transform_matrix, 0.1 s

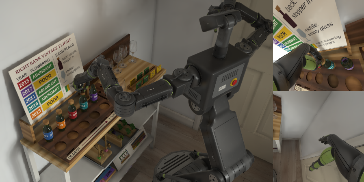R 363 -332 331, 0 0 -100, 96 -27 0, 96, tips 15 -12 123, 21 106 124, 4 106 125, -13 107 122, -28 104 102. L 428 549 173, 3 2 -100, -69 -72 -4, 2, tips 16 -41 123, 23 -56 124, 6 -59 124, -10 -40 65, -22 -39 59. Base. Camera -748 1101 1256, 60 -47 -65, -59 -81 4
right matrix: 0.270 0.963 0.003 0.363 0.963 -0.270 0.001 -0.332 0.002 0.003 -1.000 0.331; gripper: 0.096; thumb: 0.015 -0.012 0.123; index: 0.021 0.106 0.124; middle: 0.004 0.106 0.125; ring: -0.013 0.107 0.122; little: -0.028 0.104 0.102
left matrix: 0.724 -0.689 0.030 0.428 -0.689 -0.724 0.023 0.549 0.005 -0.037 -0.999 0.173; gripper: 0.002; thumb: 0.016 -0.041 0.123; index: 0.023 -0.056 0.124; middle: 0.006 -0.059 0.124; ring: -0.010 -0.040 0.065; little: -0.022 -0.039 0.059
base: 0.000 0.000 0.000

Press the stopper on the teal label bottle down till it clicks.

right matrix: 0.270 0.963 0.003 0.363 0.963 -0.270 0.001 -0.332 0.001 0.002 -1.000 0.331
left matrix: 0.724 -0.690 0.015 0.425 -0.690 -0.724 0.018 0.548 -0.001 -0.024 -1.000 0.158; gripper: 0.016; thumb: 0.015 -0.030 0.125; index: 0.024 -0.062 0.125; middle: 0.006 -0.061 0.125; little: -0.021 -0.039 0.059
